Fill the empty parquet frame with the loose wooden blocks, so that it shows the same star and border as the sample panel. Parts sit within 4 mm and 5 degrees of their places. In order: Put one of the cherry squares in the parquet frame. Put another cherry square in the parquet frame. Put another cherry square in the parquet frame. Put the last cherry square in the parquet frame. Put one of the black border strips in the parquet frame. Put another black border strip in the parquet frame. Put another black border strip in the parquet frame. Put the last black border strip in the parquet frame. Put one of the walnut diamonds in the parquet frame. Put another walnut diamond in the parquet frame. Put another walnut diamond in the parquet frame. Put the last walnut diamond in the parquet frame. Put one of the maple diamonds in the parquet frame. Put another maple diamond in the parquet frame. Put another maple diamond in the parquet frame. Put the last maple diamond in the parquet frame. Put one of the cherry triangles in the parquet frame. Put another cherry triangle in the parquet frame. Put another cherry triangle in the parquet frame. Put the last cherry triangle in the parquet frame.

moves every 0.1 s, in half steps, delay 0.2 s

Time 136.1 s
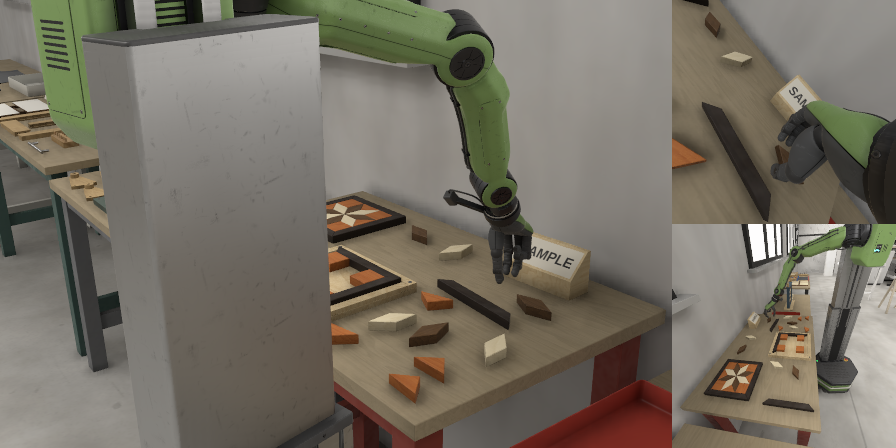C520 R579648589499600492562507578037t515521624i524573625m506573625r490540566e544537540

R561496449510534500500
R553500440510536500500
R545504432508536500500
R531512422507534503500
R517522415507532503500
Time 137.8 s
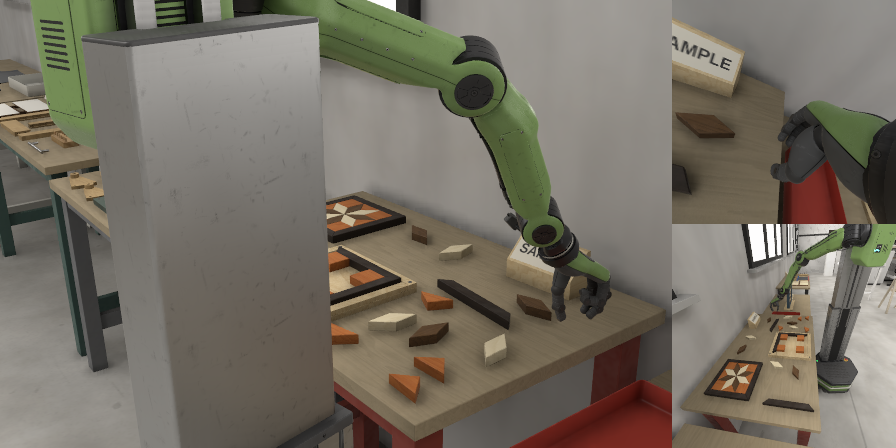C520 R599653557496600506595502532037t515521624i524573625m506573625r490540566e545543523

hold
B500500507
B500500522
R498500502 B500500541
B500500553
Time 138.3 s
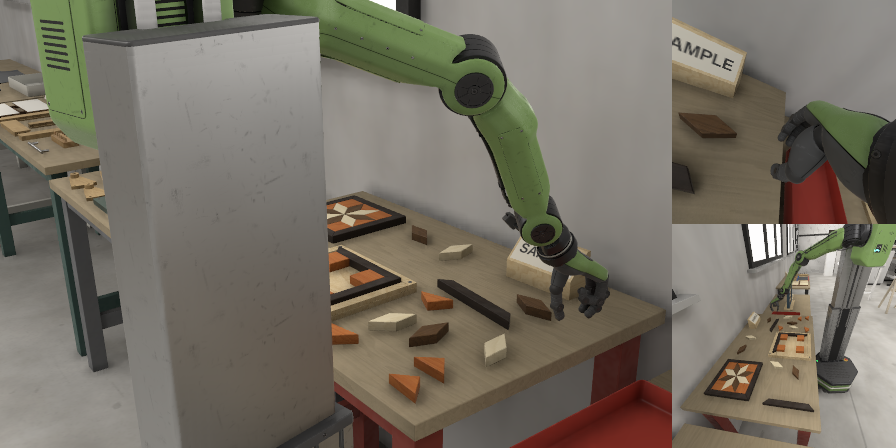C520 R597653560496600506594502535037t515521624i524573625m506573625r490540566e544543525

B500500555
R498498500 B500500545
B500500528
B502500510
R504500496 B513500498
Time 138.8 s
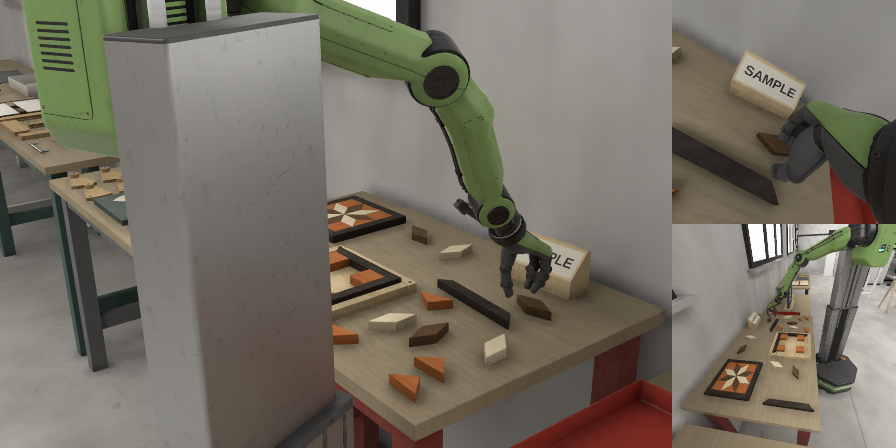C520 R579653585495600505587502550037t515521624i524573625m506573625r490540566e534543541

B529500492
B543499488
B549499486
B547499489
B538499492
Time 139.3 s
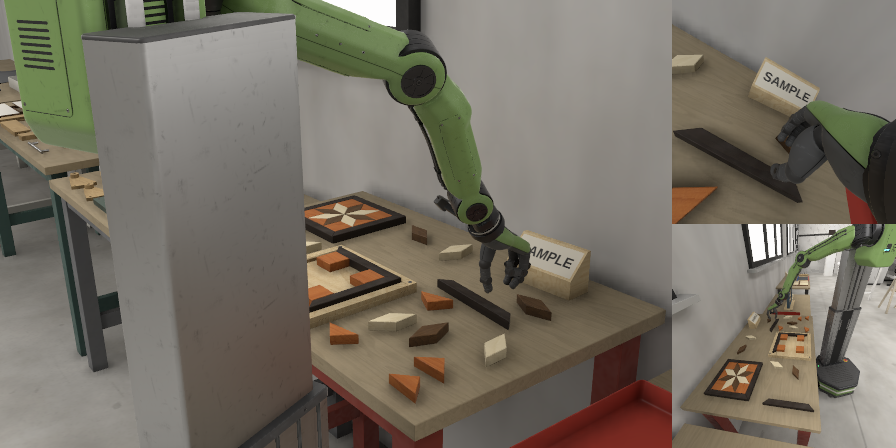C520 R568653591495600506587502548037t515521624i524573625m506573625r490540566e521543549

B523499494
hold
hold
hold
hold
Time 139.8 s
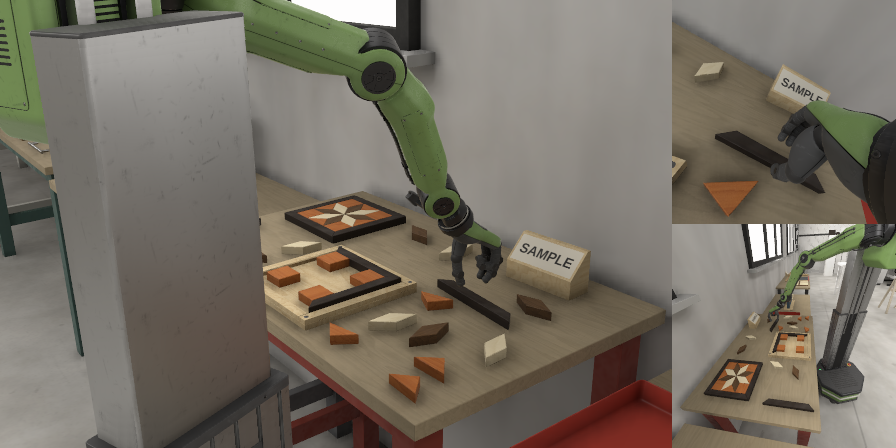C520 R562653595495600506588502547037t515521624i524573625m506573625r490540566e514543553

hold
hold
hold
hold
R506510498 B500500500
